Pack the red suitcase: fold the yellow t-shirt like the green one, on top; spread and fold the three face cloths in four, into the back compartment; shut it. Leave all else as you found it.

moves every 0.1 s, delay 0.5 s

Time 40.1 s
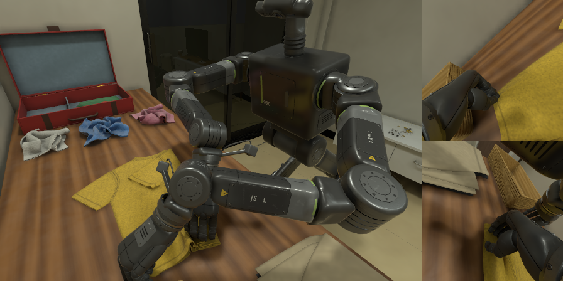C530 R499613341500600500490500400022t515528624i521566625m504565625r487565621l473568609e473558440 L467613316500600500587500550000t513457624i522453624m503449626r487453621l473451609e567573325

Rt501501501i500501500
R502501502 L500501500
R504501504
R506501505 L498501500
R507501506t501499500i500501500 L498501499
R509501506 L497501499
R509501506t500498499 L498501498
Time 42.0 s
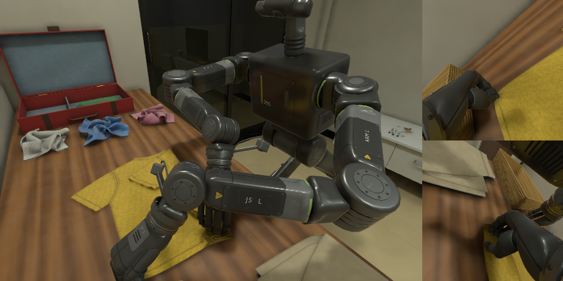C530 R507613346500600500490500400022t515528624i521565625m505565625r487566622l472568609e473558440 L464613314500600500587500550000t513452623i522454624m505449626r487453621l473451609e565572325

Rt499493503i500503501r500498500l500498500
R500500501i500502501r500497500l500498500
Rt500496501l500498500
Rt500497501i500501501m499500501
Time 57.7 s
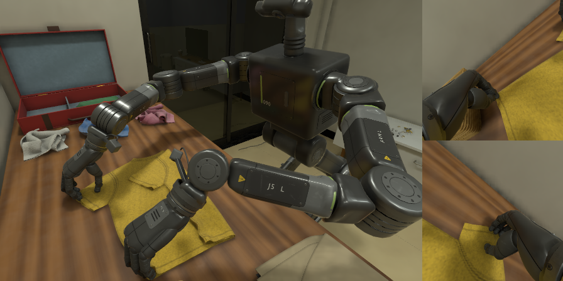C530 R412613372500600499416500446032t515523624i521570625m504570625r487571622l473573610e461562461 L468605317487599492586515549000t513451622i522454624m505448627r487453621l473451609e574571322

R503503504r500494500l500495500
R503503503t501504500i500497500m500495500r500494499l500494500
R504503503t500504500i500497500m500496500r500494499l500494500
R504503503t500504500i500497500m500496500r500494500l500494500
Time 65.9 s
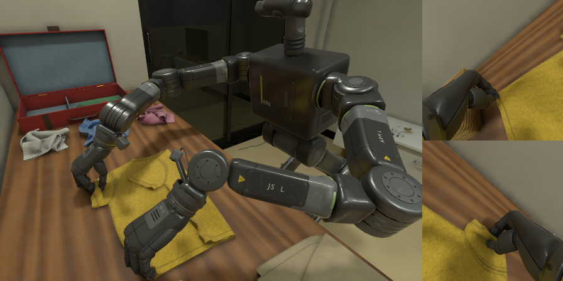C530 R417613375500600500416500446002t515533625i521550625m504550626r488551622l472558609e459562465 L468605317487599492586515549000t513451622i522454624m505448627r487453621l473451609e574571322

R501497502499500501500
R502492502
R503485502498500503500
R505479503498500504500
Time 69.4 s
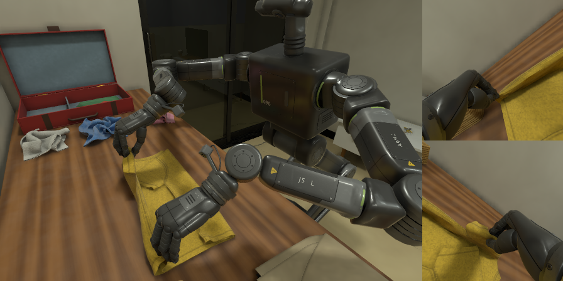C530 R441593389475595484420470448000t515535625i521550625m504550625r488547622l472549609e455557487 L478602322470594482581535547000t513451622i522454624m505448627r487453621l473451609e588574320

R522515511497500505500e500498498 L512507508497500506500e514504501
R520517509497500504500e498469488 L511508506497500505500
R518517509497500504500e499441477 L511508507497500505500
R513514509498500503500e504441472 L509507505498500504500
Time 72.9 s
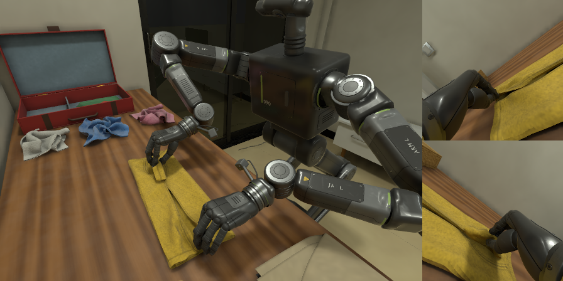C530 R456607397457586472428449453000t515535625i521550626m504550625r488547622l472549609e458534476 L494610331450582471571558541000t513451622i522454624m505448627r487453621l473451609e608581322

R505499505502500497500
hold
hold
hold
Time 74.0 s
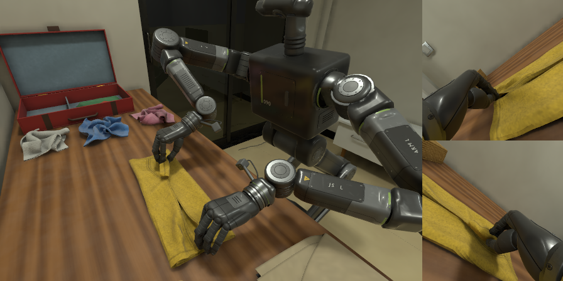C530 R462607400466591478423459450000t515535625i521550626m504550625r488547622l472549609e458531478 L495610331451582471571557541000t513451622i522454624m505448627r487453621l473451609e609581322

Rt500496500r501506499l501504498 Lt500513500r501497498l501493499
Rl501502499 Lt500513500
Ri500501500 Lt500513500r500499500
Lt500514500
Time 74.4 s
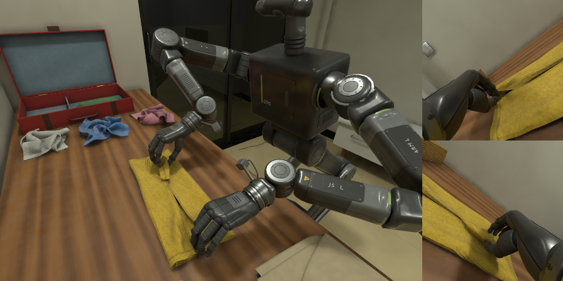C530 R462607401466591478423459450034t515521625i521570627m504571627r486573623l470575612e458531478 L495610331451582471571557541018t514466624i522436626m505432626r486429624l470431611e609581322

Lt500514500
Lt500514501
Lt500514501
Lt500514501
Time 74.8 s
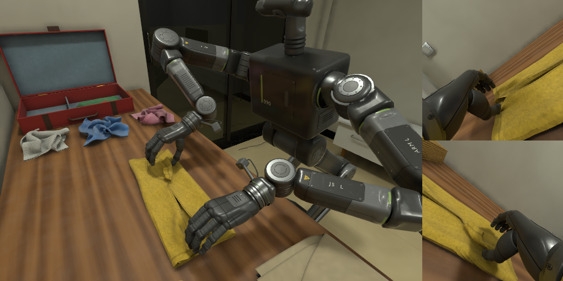C530 R462607401466591478423459450060t515509624i521584625m504584625r487584622l472586609e458531478 L495610331451582471571557541043t515479624i521421625m504421625r487420621l472419610e609581322

R500497501501500498500 L501501501501500498500
R499494500503500495500 L501497501502500496500t500514501
R496489499506500492500 L500491501504500493500
R495486497508500489500 L500484501505500491500t499511500
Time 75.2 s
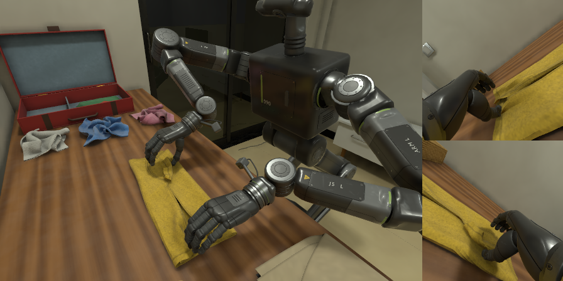C530 R462607401466591478423459450060t515509625i521584625m504584625r487585622l473587609e458531478 L495609331450582471571557541047t515483623i521421625m504421625r487420622l472418610e609580322

R494484496509500487500 L499478500506500489500
R495484495509500485500 L499475501507500488500t500495500
R494484493509500485500 L498476502508500487500t500490500
R493484491509500486500 L497476503508500486500t500490500
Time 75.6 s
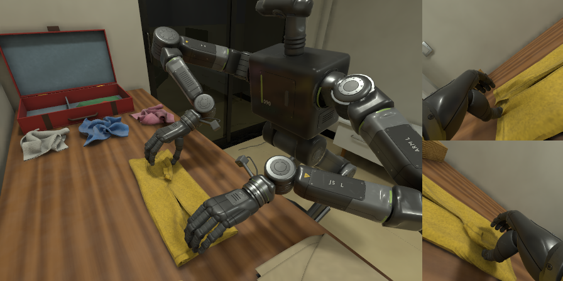C530 R462606400470593480422464449060t515509625i521584625m504584625r487585622l473587609e459530479 L495608331453584473573554542053t515489625i521421625m504421625r487420622l472418610e608580322

R494486491508500488500 L498480503507500487500t500493500
R496490493506500490500 L499485503505500491500
R498494496503500493500 L500491502503500494500
hold
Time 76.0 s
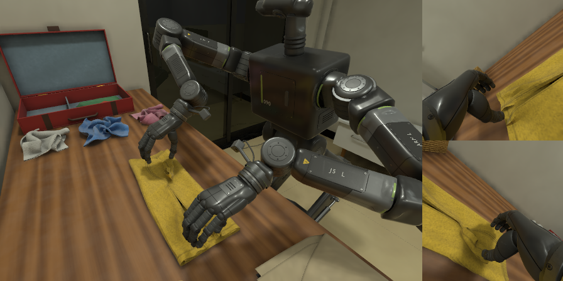C530 R460602399484598491418482446060t515509625i521584625m504584625r487585622l473587609e460523483 L495602331465591479579541546061t515497624i521421625m504421625r487420622l472418610e604574320

hold
R501499501
hold
R500499502 L500499502500501500500t500498500i500503500m500503500r500503500l500501500
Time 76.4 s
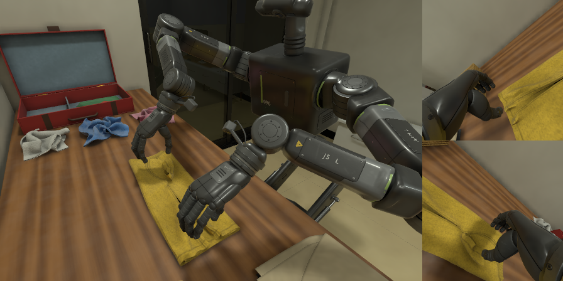C530 R458596396503600502416504446060t515509625i521584625m504584625r487585622l473587609e462519482 L495595332481598489584522549050t515486625i521421625m504421625r487420622l472418610e596570318

R499497507e502495504 L497497508500504499500t500495500i500505500m500505500r500505500l500507500
R497495513500499501500e501495512 L493495515500508499500r500505500l500509500e491496499
R496492520500498501500 L487493524500512498500t500495500i500505500m500505500r500505500l500503500
R494491525500497501500 L484493530500516497500t500496500i500505500m500505500r500505500l500503500
R493490528499496501500 L482494534501518497500t500499500i500501500m500501500
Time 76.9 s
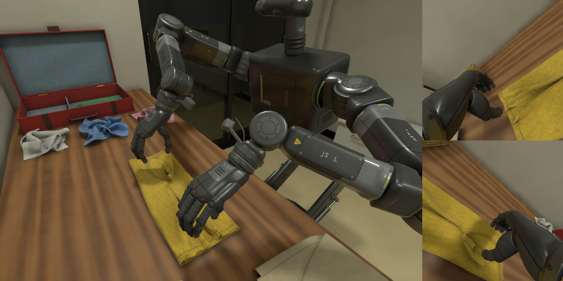C530 R458596395504600502416505446060t515509625i521584625m504584625r487585622l473587609e462520482 L495594332483598490585520549050t515486625i521421625m504421625r487420622l472418610e595569318

R493491528499496501500 L482495534501518497500t500491498i500504499m500502499
R495492528499496501500 L482495533501517497500t500498500i500501500m500501500
R495491527499497501500 L482495533500518497500t500493499i500504500m500502500
R495492528500497501500 L483496533500518497500t501487497i500507499m500505499
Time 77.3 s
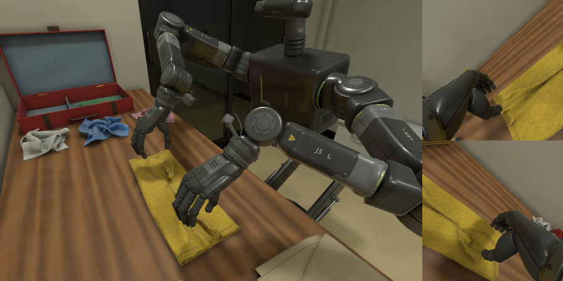C530 R457594400503600503417504444060t515509625i521584625m504584625r487585622l473587609e462518486 L491593339484598492591518539039t515481625i521427625m504427625r487426622l472425610e592568318

R494491528500497501500e505503533 L482497533500518497500t500501500i500499500m501500500
R495492528500496500500e507502534 L482498533500518497500m500499500
R495491527499496500500 L482498534501518497500t499509502
R495493528499496501500 L482498534501518497500
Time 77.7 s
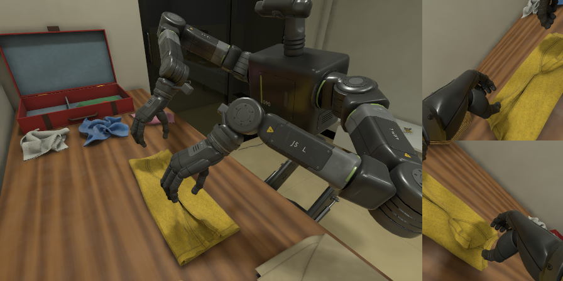C530 R454591411502600501420502440060t515509625i521584625m504584625r487585622l473587609e462518499 L484591352487599496598513515031t515475624i521430625m504429625r488429622l472427610e582568319

R495492527499496501500 L482499533500517497500
R495493527500495500500 L482499533500517498500e470496514
R496492527500495500500e508522532 L481500535500518498500
R496493528501495500500 L480500536500518499500
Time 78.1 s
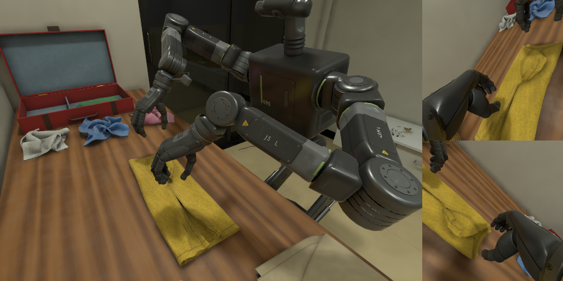C530 R452588422501600501423501436060t515509625i521584625m504584625r487585622l473587609e464519513 L477590365491600499599509490029t515474624i521431625m504430625r488429622l472427610e571568322

R496493528500495500500 L479502538499518499500
R496493527500495500500 L479503539499518499500
R497493527500495500500 L478504540499518499500
R496493527501495500500 L479506539500517500500
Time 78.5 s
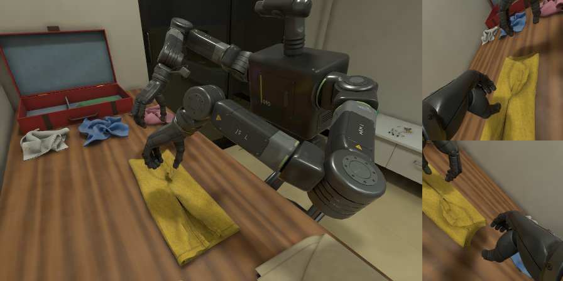C530 R450586431500600499427500432060t515509625i521584625m504584625r487585622l473587609e468524527 L471591377495600501595505470032t515476624i521430625m504430625r488429622l472427610e558567327

R497493527500494500500 L480507536500517500500
R497493527500494500500 L482510533500518500500
R497494527500495500500 L484511529499518499500
R497494527501495500500 L487516524499517499500
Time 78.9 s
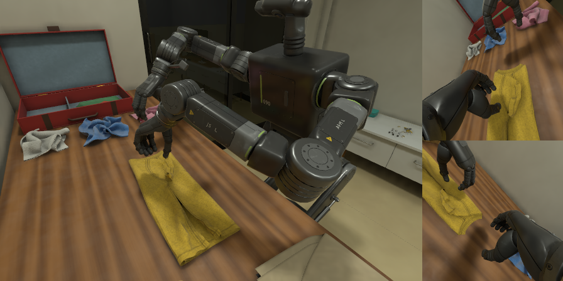C530 R448583444500600499432500427060t515509625i521584625m504584625r487585622l473587609e472532539 L461592394498600501583502444032t515476624i521430625m504430625r488429622l472427610e545566336

R497494527501495500500 L490519519499514500500
R498495522500496500500 L495521511500508500500
R499495515500497500500 L498519505
R500497508 L500512501
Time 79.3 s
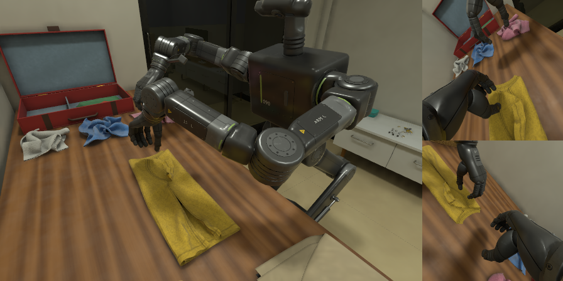C530 R446581454500600499438500421060t515509625i521584625m504584625r487585622l473587609e479540549 L453595408499600501567501426032t515476624i521430625m504430625r488429622l472427610e533567348

R501498502 L501504500500500501500
hold
hold
L501499500500500500500
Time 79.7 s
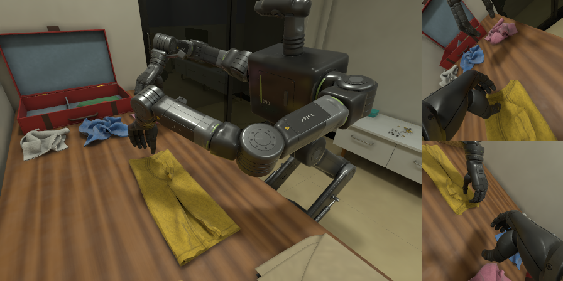C530 R444580464500600499443500418060t515509625i521584625m504584625r487585622l473587609e484547555 L449603415501600500555500416032t515476624i521430625m504430625r488429622l472427610e527569358

hold
hold
hold
hold
R502498498 L502498498
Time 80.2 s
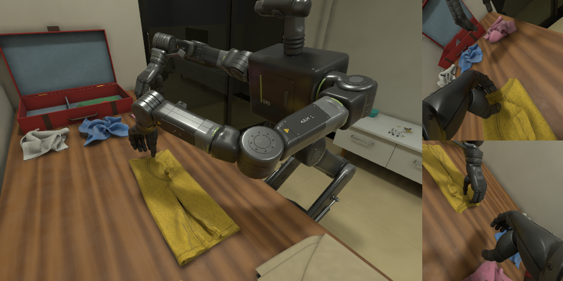C530 R444579466501600500444500417060t515509625i521584625m504584625r487585622l473587609e486548556 L449605415500600500554500416032t515476624i521430625m504430625r488429622l472427610e527571359

hold
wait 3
L501501502499500500500
L501504503498500499500e496496504
L500508504497500498500e495494506
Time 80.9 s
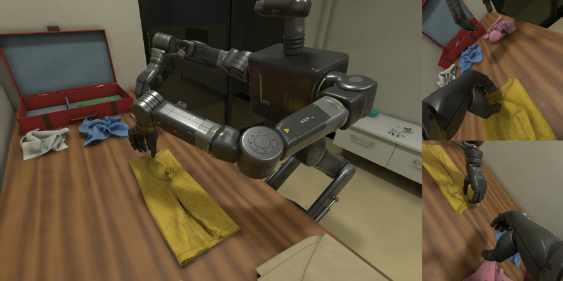C530 R444579465501600500444500417060t515509625i521584625m504584625r487585622l473587609e485548556 L449605414500600500554500416032t515476624i521430625m504430625r488429622l472427610e528571359

L499510504497500498500e494493507
L500512504497500498500e495496507
L500512502e497498504
L501510501e499498502
L501507500e499498501
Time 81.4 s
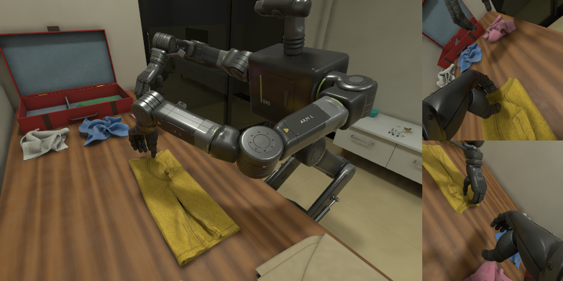C530 R444579465501600500444500417060t515509625i521584625m504584625r487585622l473587609e485548556 L449606415500600499554499416032t515476624i521430625m504430625r488429622l472427610e527571359

L501503500e499498501
hold
hold
hold
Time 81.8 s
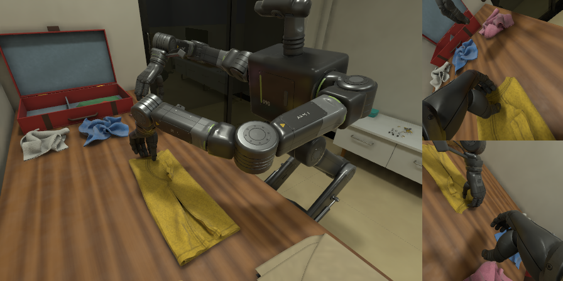C530 R444579465501600500444500417060t515509625i521584625m504584625r487585622l473587609e485548556 L448611416503600495554494416032t515476624i521430625m504430625r488429622l472427610e526569361

L502501499t500494500i500504500m500504500r500505500l500504500
hold
L503501498i500504500m500504500r500505500l500504500
Lt500494499i500504500m500504500r500505500l500506500
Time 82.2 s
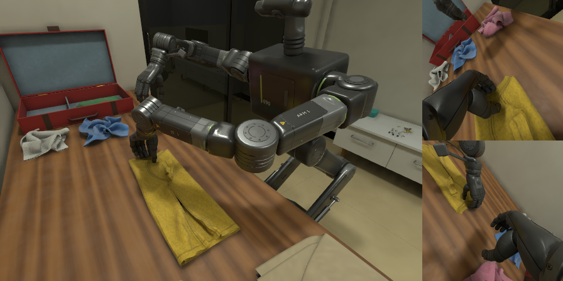C530 R445579465501600500444500417060t515509625i521584625m504584625r487585622l473587609e485548556 L448613416503600495554494416032t515477624i521430625m504430625r488429622l472427610e525568361

L502502498t500494499i500504500m500504500r500505500l500506500
Li500504500m500504500r500505500l501506500
L502501498t500495500i500504500m500504500r500505500l501507499
Li500504500m500504500r500505500l500507500
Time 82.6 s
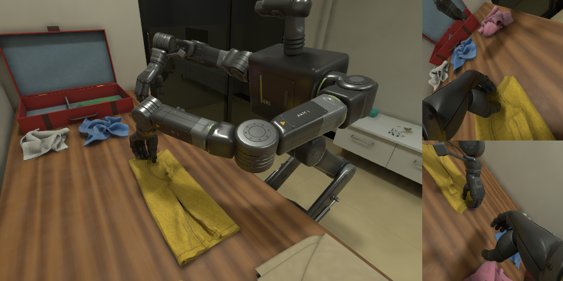C530 R444579465501600500444500417060t515509625i521584625m504584625r487585622l473587609e485548556 L448613416503600494554494416027t515475625i521433625m504433625r488433622l472430610e526568361

L503502498t500495500i500504500m500504500r500505500
Lt500494500i500505500m500504500r500506500l500505500
Lt500494499i500505500m500504500r500506500l500506500
Lt500493499i500505500m500504500r500506500l500506500
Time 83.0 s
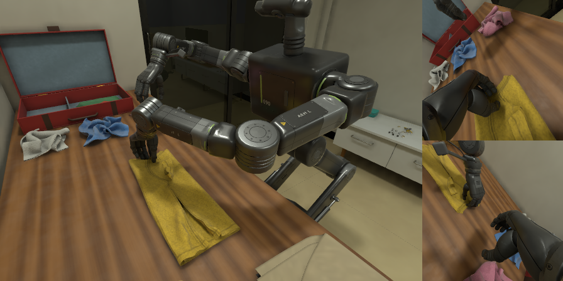C530 R444579465501600500444500417060t515509625i521584625m504584625r487585622l473587609e485548556 L448613416503600494554494416019t515472624i521437625m504437625r488439622l472437610e526568360

Lt500499499i500505500m500505500r500506500l500506500
Li500505500m500505500r500505500
Li500505500m500505500
Li500506499m500505500
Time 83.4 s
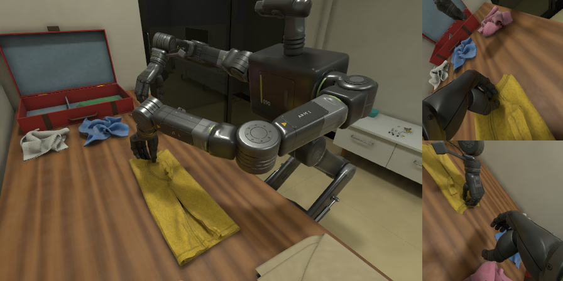C530 R444579465501600500444500417060t515509625i521584625m504584625r487585622l473587609e485548556 L449613415503600494554494416011t515469625i521442625m504442625r487445622l472444609e526568360

Lm500505500
Lt501495499i500502499m500500499
Lt501490498i499504499m500501499
Lt502485496i499505498m501502498
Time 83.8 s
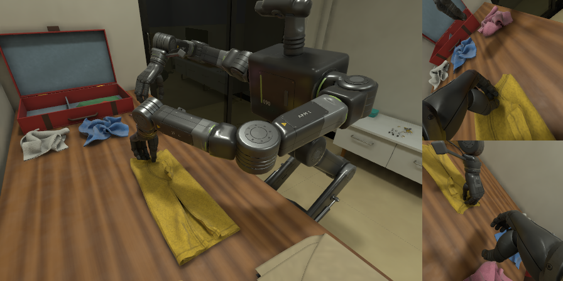C530 R444579465501600500444500417060t515509625i521584625m504584625r487585622l473587609e485548556 L449613415503600494554494416005t515467624i521447626m504447625r487451622l472450610e526568360

hold
hold
Lm500503499
L502500500
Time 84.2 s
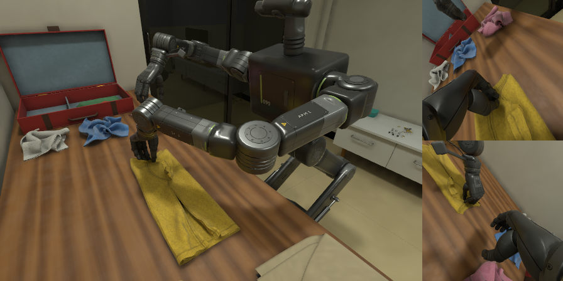C530 R444579465501600500444500417060t515509625i521584625m504584625r487585622l473587609e485548556 L449613415503600495554494416000t515468624i521453624m504452625r487453622l472451609e526568360

L502498500
L502494499t501489497
L502489499i500505498
L502486499
L501488500t502488496m500504498
L501492500
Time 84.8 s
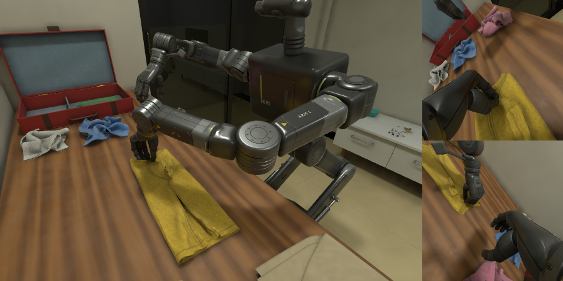C530 R444579465501600500444500417060t515509625i521584625m504584625r487585622l473587609e485548556 L449613415503600495554494416000t515463623i520455624m504451625r487453622l472451609e526568359

L501495500
hold
Li499506497
hold
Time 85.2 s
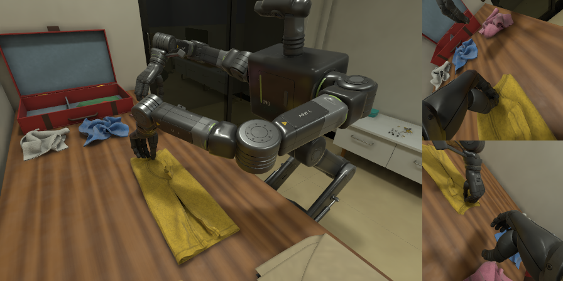C530 R444579465501600500444500417060t515509625i521584625m504584625r487585622l473587609e485548556 L449610415503600495554494416000t515463624i521454624m504451625r487453622l472451609e526567359

hold
Lt501492497i499502499m501501499r500496500l499497500
Lt501503500i500490502m500490501r499487501l498487501
Lt500513501i501480502m500479502r499476502l499479501
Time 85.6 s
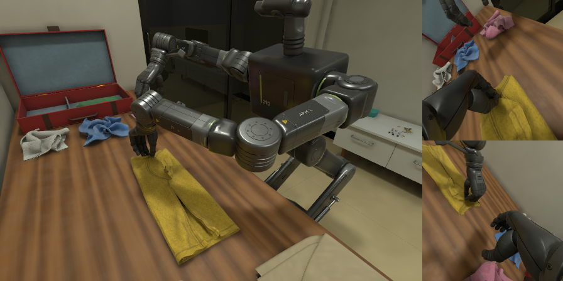C530 R444579465501600500444500417060t515509625i521584625m504584625r487585622l473587609e485548556 L449608415503600495554494416000t515462624i521454624m504451625r487453622l472451609e526566359

Lt500516501i501480501m500482500r500483500l501479500
Li499485500m500488499r501491499l502488499
Li499491499m500494499r501495498l502494499
hold
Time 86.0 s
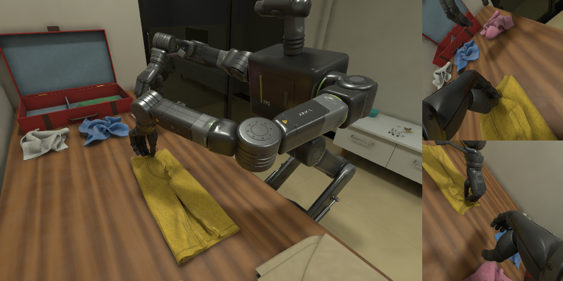C530 R444579465501600500444500417060t515509625i521584625m504584625r487585622l473587609e485548556 L449608415503600495554494416000t515462623i522453624m504451625r487453622l472451609e526566359

hold
hold
hold
hold
